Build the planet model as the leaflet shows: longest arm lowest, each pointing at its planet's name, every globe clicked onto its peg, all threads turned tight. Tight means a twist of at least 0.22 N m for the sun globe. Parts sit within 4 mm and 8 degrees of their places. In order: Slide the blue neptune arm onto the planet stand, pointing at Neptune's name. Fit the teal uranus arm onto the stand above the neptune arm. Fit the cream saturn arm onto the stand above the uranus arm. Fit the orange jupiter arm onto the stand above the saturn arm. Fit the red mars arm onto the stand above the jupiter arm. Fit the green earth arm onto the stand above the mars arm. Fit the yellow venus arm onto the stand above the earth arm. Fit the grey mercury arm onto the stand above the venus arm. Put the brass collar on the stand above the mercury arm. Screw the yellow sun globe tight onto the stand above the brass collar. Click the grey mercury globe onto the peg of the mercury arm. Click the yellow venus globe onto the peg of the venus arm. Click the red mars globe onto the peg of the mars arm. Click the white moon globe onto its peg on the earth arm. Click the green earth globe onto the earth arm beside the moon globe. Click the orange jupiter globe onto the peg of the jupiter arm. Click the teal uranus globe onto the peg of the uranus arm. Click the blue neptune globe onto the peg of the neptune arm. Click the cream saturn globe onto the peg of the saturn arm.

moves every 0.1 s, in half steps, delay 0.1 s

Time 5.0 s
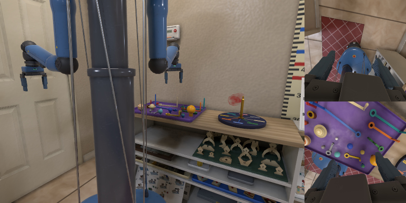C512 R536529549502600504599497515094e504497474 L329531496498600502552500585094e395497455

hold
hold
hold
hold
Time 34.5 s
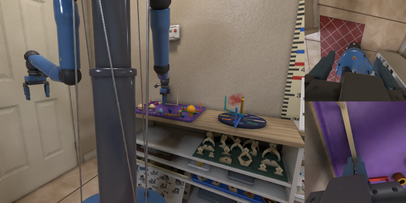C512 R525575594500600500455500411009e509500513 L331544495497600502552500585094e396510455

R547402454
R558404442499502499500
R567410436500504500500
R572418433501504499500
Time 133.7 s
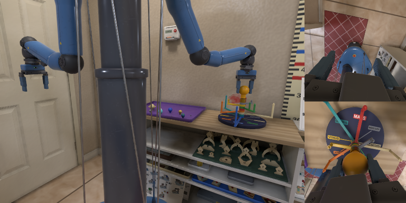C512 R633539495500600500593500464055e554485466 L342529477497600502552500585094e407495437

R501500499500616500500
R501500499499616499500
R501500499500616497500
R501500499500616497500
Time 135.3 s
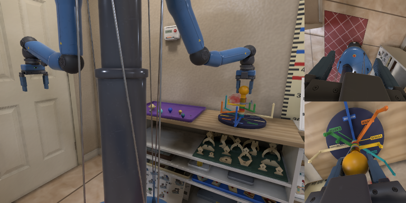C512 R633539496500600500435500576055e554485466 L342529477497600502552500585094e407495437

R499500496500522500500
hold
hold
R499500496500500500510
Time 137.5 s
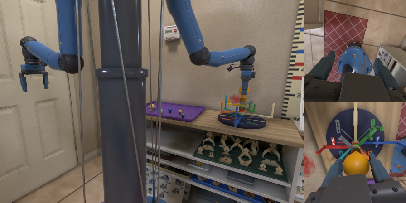C512 R633539496500600500467500406065e554485466 L342529477497600502552500585094e407495437

R496500496500384500500
R497500497500384500500
R497498497500384500500
R497498497500384500500
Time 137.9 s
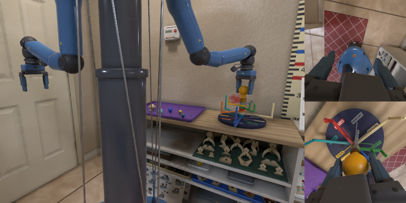C512 R633539495500600500562500421065e554485466 L342529477497600502552500585094e407495437

R497500497500386500500
R497500497500386500500
R497500497500384500500
R497500497500384500500
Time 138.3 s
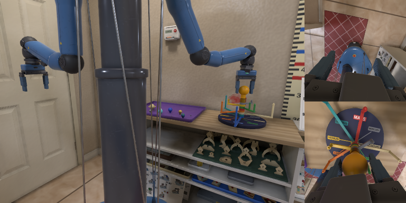C512 R633539496500600500599500487065e554485466 L342529477497600502552500585094e407495437

R499500496500384500500
R499500496500384500500
R497500497501384499500
R497500497501384499500
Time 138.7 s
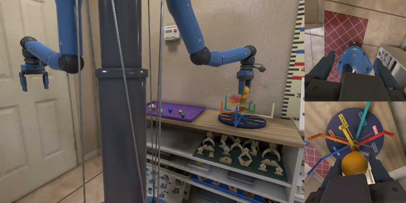C512 R633539496500600500564500577065e554485466 L342529477497600502552500585094e407495437

R496500496500384500500
R496498496500392500500
R497498497500428500500
R497500497500466500500
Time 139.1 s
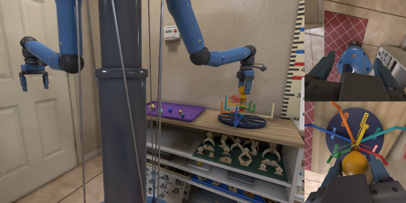C512 R633539495500600500495500600065e554485466 L342529477497600502552500585094e407495437

hold
R497500497501498499500
hold
hold
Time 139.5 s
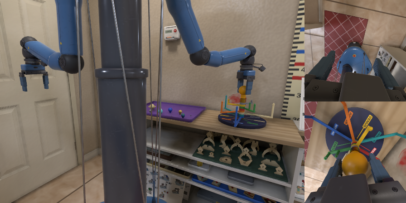C512 R633539496500600500489500599065e554485466 L342529477497600502552500585094e407495437

R499500496500500500485
hold
hold
hold
hold
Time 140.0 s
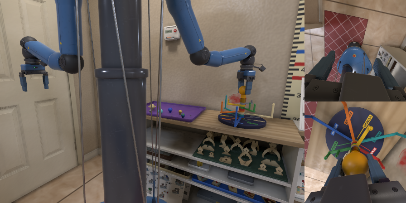C512 R633539495500600500489500599055e554485466 L342529477497600502552500585094e407495437

hold
R496500496500528500494
R496500496500574500500
R497500497500604500500
R496500499500614500500
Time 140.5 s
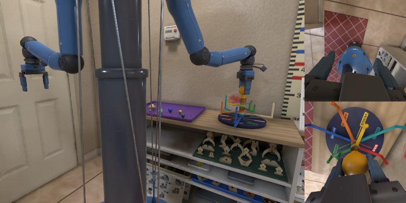C512 R633539495500600500516500599055e554485466 L342529477497600502552500585094e407495437

R496500499500616500500
R496500499500616500500
R497500500500616500500
R497500500500616500500
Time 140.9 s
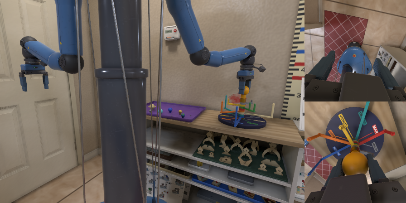C512 R633539495500600500586500550055e554485466 L342529477497600502552500585094e407495437

R500500500501616499500
R500500500501616499500
R500500500501616499500
R501500501501616499500
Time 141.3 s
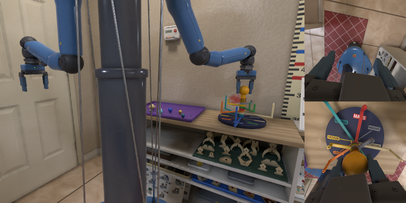C512 R633539495500600500589500454055e554486466 L342529477497600502552500585094e407495437

R501500501501616499500
R503500500500616500500
R503500500500616500500
R504500499500616497500
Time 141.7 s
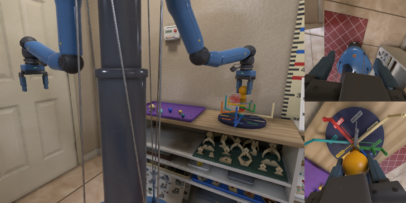C512 R632539495499600500531500405055e554485466 L342529477497600502552500585094e407495437

R504500499500616497500
R503500497499616499500
R503500497499616499500
R504500496499616499500
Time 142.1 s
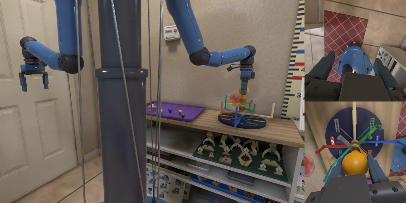C512 R632539496500600500446500416055e554486466 L342529477497600502552500585094e407495437

R503500494500616500500
R503500494500616500500
R500500494500616500500
R500500494500616500500
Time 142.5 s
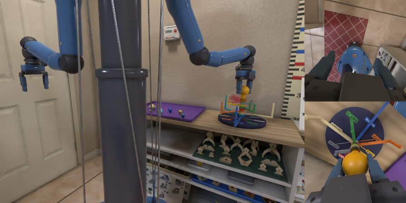C512 R633540496500600500401500489055e554485466 L342529477497600502552500585094e407495437

R500500494500616500500
R498500493500616500500
R498500493500594500500
R497500494500552500500
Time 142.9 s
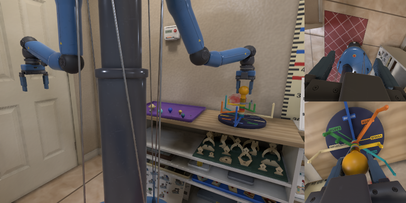C512 R633540496500600500429500570055e554485466 L342529477497600502552500585094e407495437

R497500494500522500500
hold
hold
R497500494500500500510
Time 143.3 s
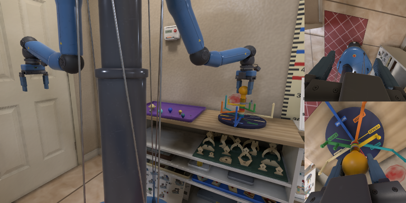C512 R633540496500600500449500586055e554485466 L342529477497600502552500585094e407495437

hold
hold
hold
R497500497500490500500
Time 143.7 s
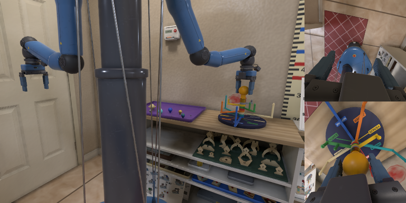C512 R633540495500600500449500586065e554485466 L342529477497600502552500585094e407495437

R497500497500450500500
R497498497500406500500
R497498497500388500500
R497500497500384500500
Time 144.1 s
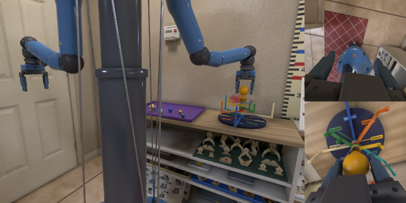C512 R633540495500600500415500552065e554485466 L342529477497600502552500585094e407495437

R497500497500384500500
R497500497500384500500
R497500497500384500500
R497500497500386500500
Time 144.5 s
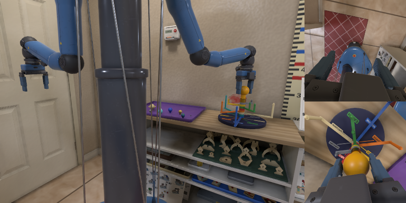C512 R633540495500600500410500456065e554485466 L342529477497600502552500585094e407495437

R497500497500386500500
R497498497500384500500
R497498497500384500500
R496500496501384501500
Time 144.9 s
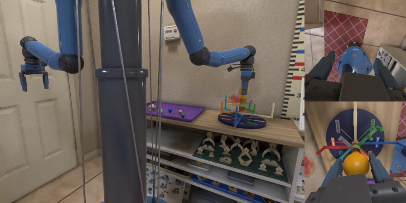C512 R633539496501600500477500403065e554485466 L342529477497600502552500585094e407495437

R497500494500384500500
R499500496500384500500
R497500497500384500500
R497500497500384500500
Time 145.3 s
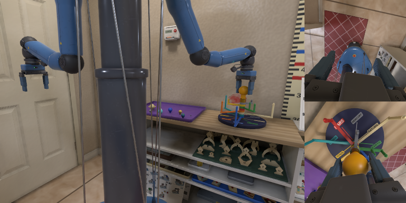C512 R633540495500600500562500421065e554485466 L342529477497600502552500585094e407495437

R497500497500384500500
R497500497500386500500
R497500497500386500500
R497498497500384500500
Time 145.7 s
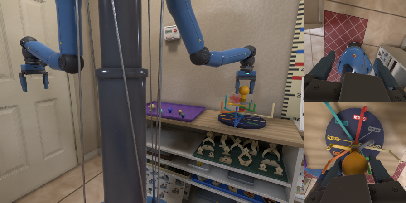C512 R633540496500600500599500487065e554485466 L342529477497600502552500585094e407495437

R497498497500384500500
R499500496501384499500
R499500496501384499500
R496500496500384500500
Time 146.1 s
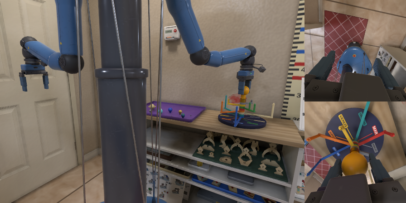C512 R633540495500600500572500569065e554485466 L342529477497600502552500585094e407495437

R496500496500384500500
R497500497500392500500
R497500497500428500500
R497498497501466499500
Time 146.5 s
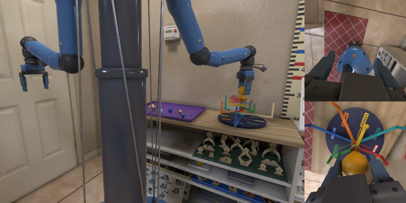C512 R633540495500600500495500600065e554485466 L342529477497600502552500585094e407495437

R497498497501488499500
hold
hold
R497500497500500500485
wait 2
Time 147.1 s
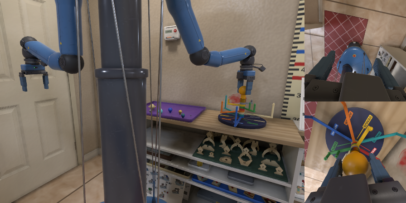C512 R633539496500600500489500599065e554485466 L342529477497600502552500585094e407495437

hold
hold
R497500497
R497500497500508500500
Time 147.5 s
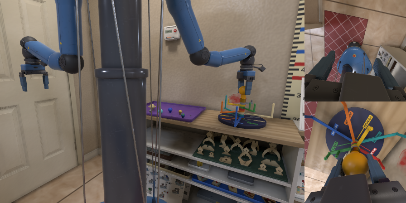C512 R633540495500600500489500599055e554485466 L342529477497600502552500585094e407495437

R497500497500550500494
R497500497500594500500
R497500497500612500500
R497500497500616500500
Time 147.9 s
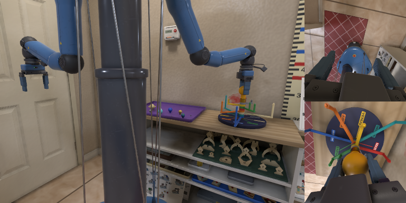C512 R633540495500600500527500596055e554485466 L342529477497600502552500585094e407495437

R499500499500616500500
R499500499500616500500
R499500499500616500500
R499500499500616500500
